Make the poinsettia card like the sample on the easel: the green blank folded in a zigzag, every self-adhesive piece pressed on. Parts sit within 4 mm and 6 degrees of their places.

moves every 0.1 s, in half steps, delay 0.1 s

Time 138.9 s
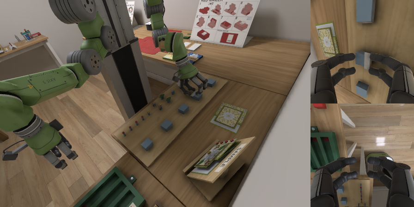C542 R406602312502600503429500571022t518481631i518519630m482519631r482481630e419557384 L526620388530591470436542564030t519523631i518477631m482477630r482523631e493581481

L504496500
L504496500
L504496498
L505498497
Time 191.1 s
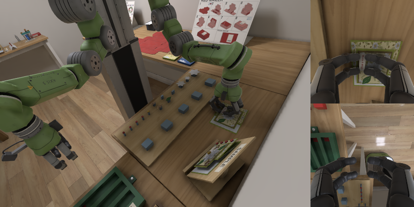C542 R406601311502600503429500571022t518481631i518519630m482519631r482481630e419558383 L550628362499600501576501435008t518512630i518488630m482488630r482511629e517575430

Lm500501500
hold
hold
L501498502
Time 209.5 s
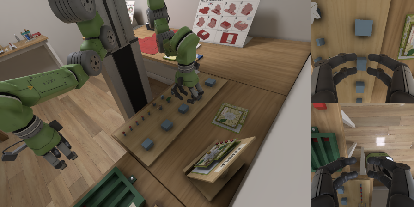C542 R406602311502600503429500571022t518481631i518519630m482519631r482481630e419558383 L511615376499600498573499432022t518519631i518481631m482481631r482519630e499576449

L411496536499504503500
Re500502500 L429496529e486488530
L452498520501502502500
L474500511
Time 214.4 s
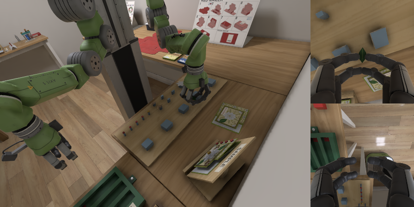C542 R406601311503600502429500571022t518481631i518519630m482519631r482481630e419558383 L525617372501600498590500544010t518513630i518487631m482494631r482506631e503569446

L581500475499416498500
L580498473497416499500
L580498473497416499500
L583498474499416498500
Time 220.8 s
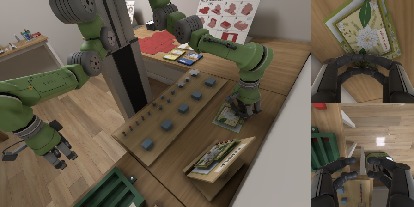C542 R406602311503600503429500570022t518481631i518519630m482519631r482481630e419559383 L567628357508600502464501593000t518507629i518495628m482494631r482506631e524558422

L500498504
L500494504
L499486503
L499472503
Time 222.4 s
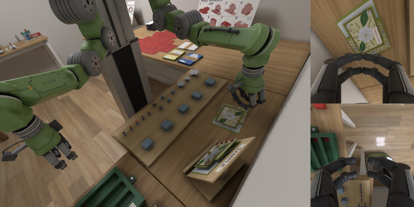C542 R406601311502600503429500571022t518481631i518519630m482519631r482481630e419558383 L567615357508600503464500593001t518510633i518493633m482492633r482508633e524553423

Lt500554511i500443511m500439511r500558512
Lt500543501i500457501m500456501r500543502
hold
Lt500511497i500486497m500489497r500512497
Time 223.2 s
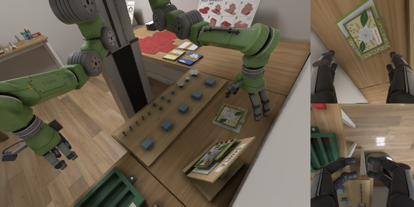C542 R406601311502600503429500571022t518481631i518519630m482519631r482481630e419558383 L567615357508600503464500593126t518575647i518426647m482426647r482574647e524553423

L488498508500498500500i500512500m500512500r500489500
L480498510t500490500i500510500m500511500r500489500
L472498512500496500500t500494500i500510500m500511500r500489500
L463500514498494501500t500496500i500510500m500511500r500489500
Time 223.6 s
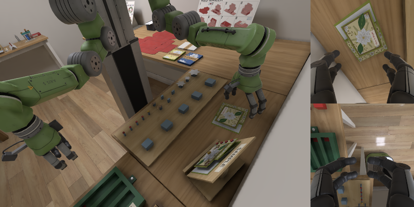C542 R406601311502600503429500571022t518481631i518519630m482519631r482481630e419558383 L564615358508600503463500593105t518559647i518439647m482439647r482561647e522554424

L457498517498494501500t500496500i500510500m500511500r500489500
L454498519501494502500t500495500i500510500m500511500r500489500
L451498518501494502500t500494500i500510500m500511500r500489500
L449500519501494502500t500493500i500510500m500511500r500489500
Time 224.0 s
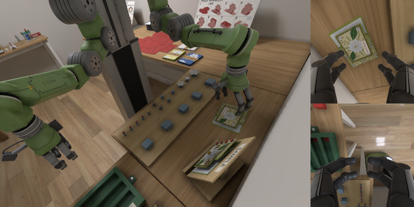C542 R406601311502600503429500571022t518481631i518519630m482519631r482481630e419558383 L554615361508600503458501591087t518554647i518450647m482452647r482549647e517556429

L449500519501494502500t500492500i500511500m500511500r500489500
L452498520499494503500t500492500i500511500m500512500r500489500
L452498520498494501500t500491500i500512500m500512500r500488500
L451500518500492500500t500492500i500512500m500512500r500488500
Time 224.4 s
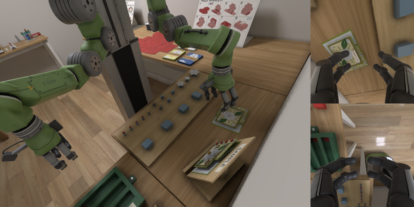C542 R406602311502600503429500571022t518481631i518519630m482519631r482481630e419558383 L543615365507600502454501589066t518544647i518462647m482465647r482536647e511558434

L449500519501492502500t500490500i500513500m500513500r500487500
L451498518501494502500t500488499i500511499m500506499r500494499
L452498520501494502500t500488499i500507499m500506499r500494499
L449498519499494503500t500487500i500504500m500503500
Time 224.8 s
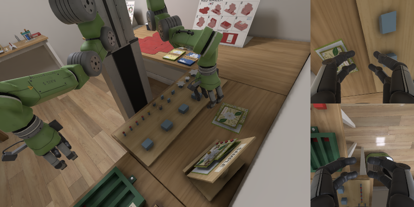C542 R406602311502600503429500571022t518481631i518519630m482519631r482481630e419558383 L533615368507600503450501586039t518532647i518476647m482477647r482524647e506559439

L449500519499494503500t500499500i500505499m500505499r500494499
L451500518501492502500t500499499i500508498m500507498r500492498
L452498520501492502500t500497500i500501500m500500501r500500501
L452498520500494500500t500494500i500503500m500502500r500499500
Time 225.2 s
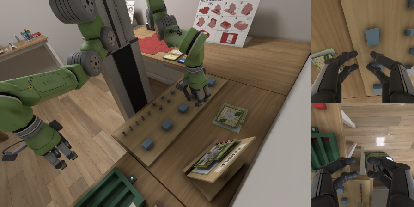C542 R406601311502600503429500571022t518481631i518519630m482519631r482481630e419558383 L522615372505600503445500583027t518526646i518482646m482482645r482518645e501559445

L449498519498494501500t500494500i500502500m500502500r500499500
L449500519499494503500t500499500i500497500m500498500r500502500
L451500518501494502500
L451498518501492502500i500496501r500503501
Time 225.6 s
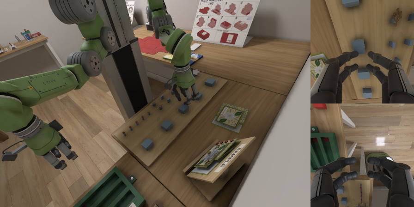C542 R406601311502600503429500571022t518481631i518519630m482519631r482481630e419558383 L511614376505600502441501581022t518520646i518482646m482482646r482518646e498558450

L452498520501492502500
L452500520499494503500
L449500519498494501500
L449498519500494500500
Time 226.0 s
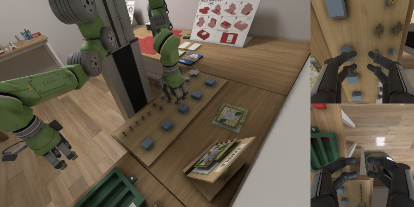C542 R406602311502600503429500571022t518481631i518519630m482519631r482481630e419558383 L500614379504600502437501578026t518521646i518479647m482479646r482521647e495558454

L452498520501494502500
L452498520499494503500
L451500518499492503500
L453498517501492502500
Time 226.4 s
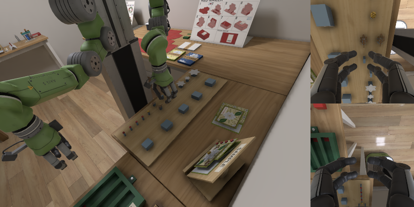C542 R406602311502600503429500571022t518481631i518519630m482519631r482481630e419558383 L489614383503600502433501575026t518521646i518479647m482479646r482521647e493560458

L455498518500494500500
L461498515500496500500
L468500512501496502500
L478500509
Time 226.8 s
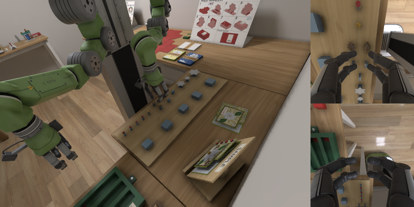C542 R406601311502600503429500571022t518481631i518519630m482519631r482481630e419558383 L480614386503600503430500572026t518521646i518479647m482479646r482521647e491561460

L486500507498498501500
L492498506
L497498504
hold
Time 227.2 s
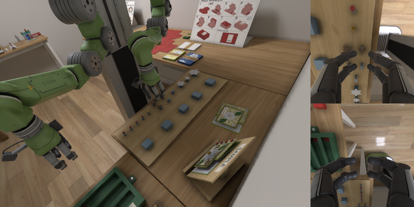C542 R406601311502600503429500571022t518481631i518519630m482519631r482481630e419558383 L477614387503600502429501571026t518521646i518479647m482479646r482521647e491561461

hold
hold
Re500498500 L499510498e498512492
L496520493
L496524496
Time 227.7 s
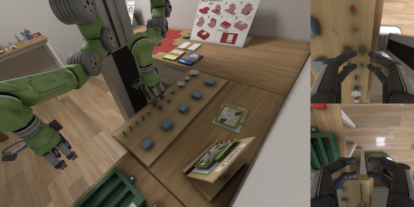C542 R406601311502600502429500571022t518481631i518519630m482519631r482481630e419558383 L477616386503600502429500571026t518521646i518479647m482479646r482521647e491562460

L498522501
L499516503
hold
hold
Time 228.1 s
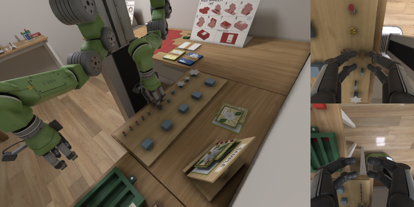C542 R406601311502600503429500571022t518481631i518519630m482519631r482481630e419558383 L476620386503600502429500571026t518521646i518479647m482479646r482521647e490564460

Lt500498500i500503500m500502500r500497500
Lt500492500i500505500m500508500r500491500
Lt500490500i500505500m500510500r500493500
Lt500496500i500505500m500504500
Lt500501500i500506500m500505500r500495500
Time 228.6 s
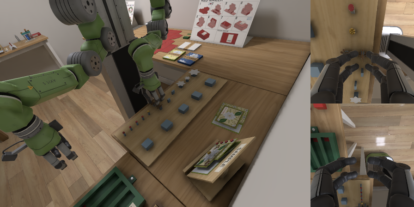C542 R406602311502600503429500571022t518481631i518519630m482519631r482481630e419558383 L476620386503600502429500571016t518515647i518483647m482486647r482514647e490564460

Le499518494
L501500502t500497499i500501499m500502499r500499499
Lr500500499
hold
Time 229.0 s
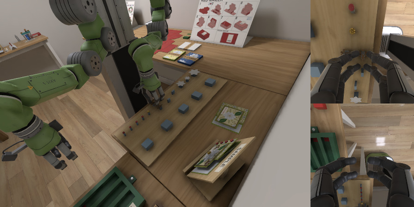C542 R406602311502600503429500571022t518481631i518519630m482519631r482481630e419558383 L476620386503600502429500571015t518516647i518486647m482489646r482511646e490566460

Li500501499m500499500
hold
Li500503499
Lm500501500r500499500
L503498501t500497499
L504498500
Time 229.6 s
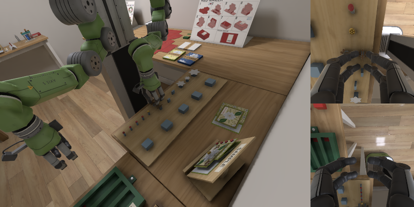C542 R406601311502600503429500571022t518481631i518519630m482519631r482481630e419558383 L476620386503600502429500571014t518515647i518485646m482489646r482511646e490566460

Le499510494
L502500499
hold
hold
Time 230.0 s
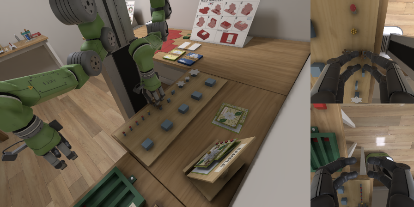C542 R406601311502600503429500571022t518481631i518519630m482519631r482481630e419558383 L477620385503600502429500571014t518515647i518485646m482490646r482511646e490566459

hold
L502496504i500502500
L502492504r500501500
L504478500500498500500m500499500
L513468495500496500500i500502499
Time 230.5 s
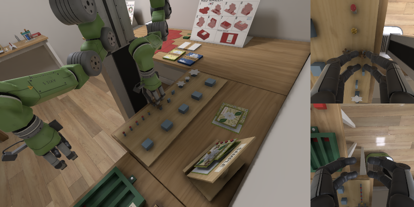C542 R406601311502600503429500571022t518481631i518519630m482519631r482481630e419558383 L477619385503600502429500571014t518515646i518484647m482490646r482511646e490566459

L544474480500490500500
L575490462500480500500
L591500454500476500500
L595502454500476500500
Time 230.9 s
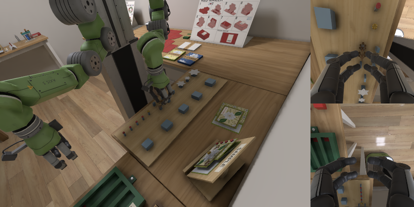C542 R406601311503600502429500571022t518481631i518519630m482519631r482481630e419558383 L489615379502600503422500563014t518514646i518484647m482489646r482512646e492563455

L595504454500476500500
L597504453499476498500
L595502454499476498500
L595502454497476499500
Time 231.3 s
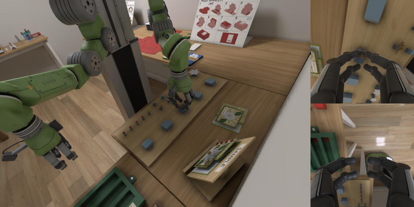C542 R406601311502600502429500571022t518481631i518519630m482519631r482481630e419558383 L509616369501600504412499548014t518514646i518484647m482489646r482512646e497562444

L597504453497476499500
L595504452499476498500
L595502452498476496500
L595502454496476497500
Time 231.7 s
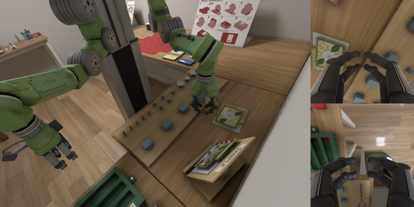C542 R406601311502600502429500571022t518481631i518519630m482519631r482481630e419558383 L530617358500600505405499531014t518514646i518484647m482489646r482512646e506558431

L594504455497476499500
L588502458497478499500
L570500465497482499500
L546500477498488496500
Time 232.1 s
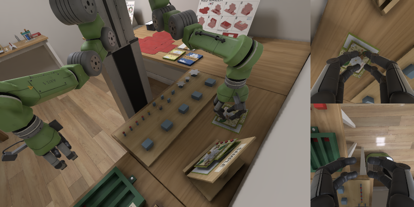C542 R406601311502600502429500571022t518481631i518519630m482519631r482481630e419558383 L549618348499600504401499515014t518514646i518484647m482489646r482512646e518551418

L523500488498494496500
L506498499
hold
hold
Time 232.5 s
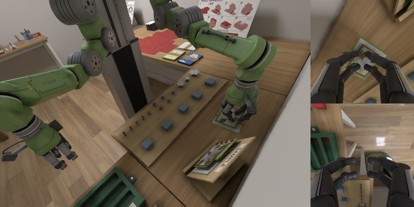C542 R406602311503600503429500571022t518481631i518519630m482519631r482481630e419558383 L554618346500600504401500511014t518514646i518484647m482489646r482512646e522548414

L496512502
L494524501498502501500
L496526502
L499522503500502500500t500499500i500502500
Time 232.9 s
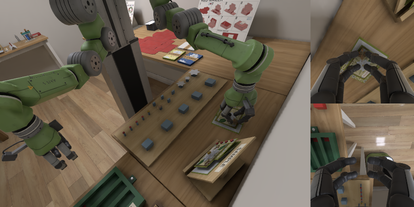C542 R406602311502600503429500571022t518481631i518519630m482519631r482481630e419558383 L553621346500600503401500511014t518514646i518484647m482489646r482512646e522549414

L499512503i500501500
Lt500501500i500499500
Li500499500m500498500r500502500e497520504
Lt500502500i500498500m500497500r500503500
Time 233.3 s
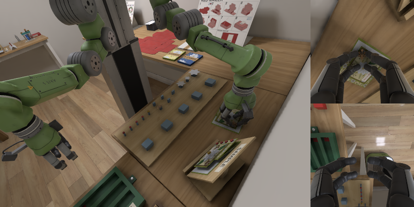C542 R406601311502600503429500571022t518481631i518519630m482519631r482481630e419558383 L553623346500600504401500512016t518515647i518483647m482489646r482512646e522550414

L499500503t500503500i500497500m500496500r500504500
Lt500503500m500495500r500505500e499510503
hold
Lm500496501
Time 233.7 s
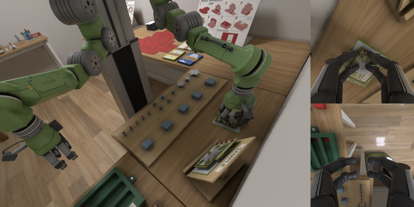C542 R406602311502600503429500571022t518481631i518519630m482519631r482481630e419558383 L553624346500600504401500512021t518518646i518481647m482485645r482516646e522552414

Lt500501500
Lt500501500m500497501
hold
Lt500501500
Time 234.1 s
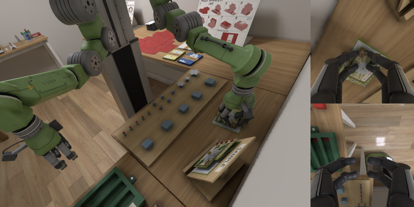C542 R406601311502600503429500571022t518481631i518519630m482519631r482481630e419558383 L553624346500600504401500512022t518518646i518480647m482483646r482517646e522552414

hold
Li500501500
L500498504
L500494504496500500500
L503492505494500501500
L502494508489500501500
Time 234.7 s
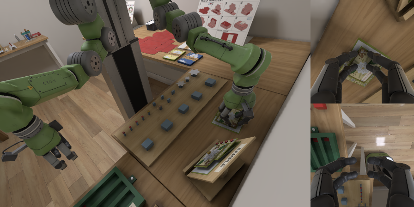C542 R406602311502600503429500571022t518481631i518519630m482519631r482481630e419558383 L553623346500600502401500512022t518519646i518481647m482481646r482518646e521553415

L503496510485500501500r500501500
hold
Lr500501501
hold
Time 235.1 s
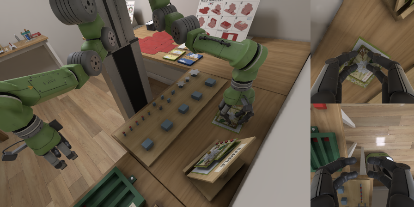C542 R406601311502600502429500571022t518481631i518519630m482519631r482481630e419558383 L554622347500600495401500512022t518519646i518481647m482481646r482518646e521557420

Lt500498500i500504499m500502500r500499500
Lt500496500i500506499m500504500r500495500
Li500506500
Lt500496500i500505500m500504500r500495500
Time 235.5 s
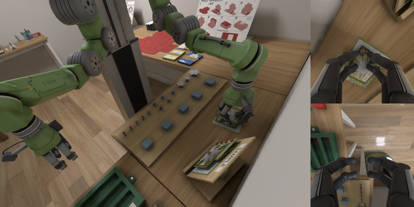C542 R406602311502600503429500571022t518481631i518519630m482519631r482481630e419558383 L553623346500600495401500512016t518517646i518485646m482483646r482517646e521557420

Lt500496500i500504500m500504500r500495500
Lt500496500i500505500m500504500r500495500
Lt500496500i500505500m500504500r500495500
Lt500496500i500505500m500504500r500495500
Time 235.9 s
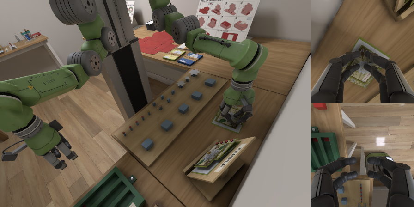C542 R406601311502600503429500571022t518481631i518519630m482519631r482481630e419558383 L553623347500600495401500512006t518512646i518490647m482487646r482511647e521557420

Lt500496500i500505500m500504500r500495500
Lt500496500i500504500m500504500r500495500
Lt500496500m500504500
Lt500496500m500504500
L499500503t500498499i500505498m500504499r500495498
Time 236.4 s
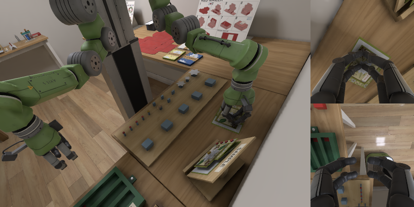C542 R406601311502600503429500571022t518481631i518519630m482519631r482481630e419558383 L553623347500600495401500512000t518507647i518494647m482492647r482506647e521557420

Lt500496498i500508497m500506498r500493497
hold
hold
hold
L499504503
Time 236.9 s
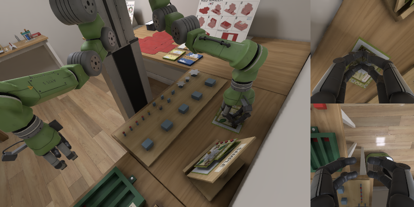C542 R406601311502600503429500571022t518481631i518519630m482519631r482481630e419558383 L553623347500600495401500512000t518507647i518495647m482493647r482505647e521557420

L499510503
L498514505
L498520505i500506497
L496524506m500505498
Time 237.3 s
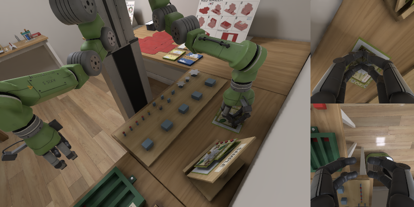C542 R406601312503600502429500571022t518481631i518519630m482519631r482481630e419558383 L553623347500600495401501512000t518507647i518495647m482493647r482505646e521557420

L496528506t500497498
L496530506r500495498
Li500505497
Li500505498m500505499
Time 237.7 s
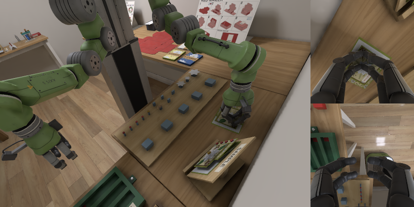C542 R406601312503600502429500571022t518481631i518519630m482519631r482481630e419558383 L553624346501600495401501512000t518507646i518495647m482492646r482505645e521557419

hold
Lm500504499
L497528508502500504500t500497499i500504498r500496499
L496528506504500503500
L496528506505500502500
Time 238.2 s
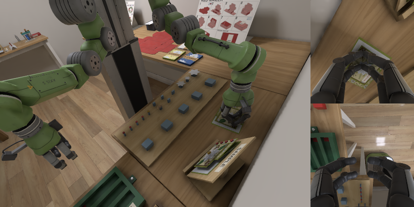C542 R406601312503600502429500571022t518481631i518519630m482519631r482481630e419558383 L553624346500600496401501512000t518507646i518495647m482492645r482505645e521556419

L496528506505500502500i500506498m500505499r500495499
Lt500496499m500506499
L497526508r500494499
hold
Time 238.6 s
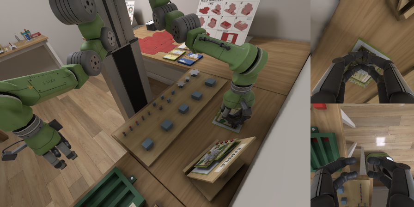C542 R406601312503600502429500571022t518481631i518519630m482519631r482481630e419558383 L553624346501600499401501512000t518507646i518495646m482492645r482504645e521555417

Li500507498
Lt500495498
L497530508m500507498r500494498
L497532508
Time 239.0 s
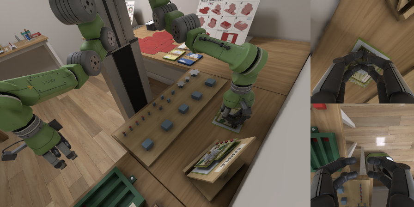C542 R406601312503600502429500571022t518481631i518519630m482519631r482481630e419558383 L553624346501600499401501512000t518507646i518495647m482492646r482504646e521555417

L496534509i500507497
L496536509
hold
Lm500507499
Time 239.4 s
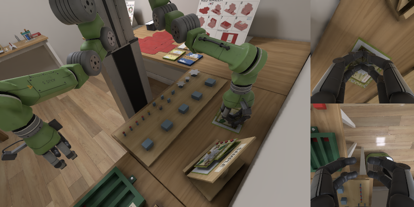C542 R406601312503600502429500571022t518481631i518519630m482519631r482481630e419558383 L553624346501600498401501512000t518507646i518495646m482492645r482504645e521555417

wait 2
L497532508
L497526508
L499520507
L499516507
L499510507
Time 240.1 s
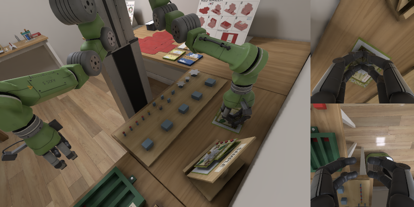C542 R406601311503600502429500571022t518481631i518519630m482519631r482481630e419558383 L553624346501600499401501512000t518507646i518495646m482493646r482504646e521555417

L501506506
L501500506
L500494504
L498478505t500500499i500502499m500501499r500498499
